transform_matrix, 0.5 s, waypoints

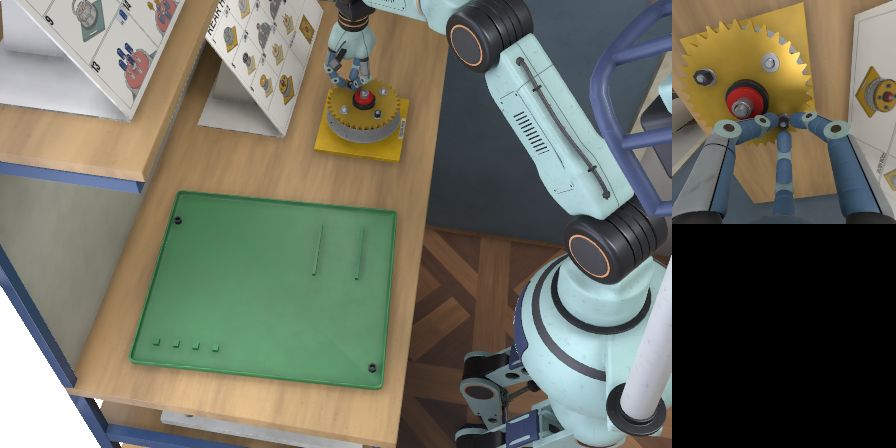R 460 -417 99, 1 1 -100, 73 -68 0, 17, tips 0 -16 146, 14 8 147, -14 8 147. Base. Camera 290 795 1255, 9 -59 -81, -98 -17 1
matrix: 0.679 0.734 0.007 0.460 0.734 -0.679 0.006 -0.417 0.009 0.001 -1.000 0.099; gripper: 0.017; thumb: 0.000 -0.016 0.146; index: 0.014 0.008 0.147; middle: -0.014 0.008 0.147
base: 0.000 0.000 0.000

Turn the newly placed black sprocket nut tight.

matrix: -0.311 0.950 0.001 0.460 0.950 0.311 0.001 -0.417 0.001 0.001 -1.000 0.099; middle: -0.014 0.009 0.147
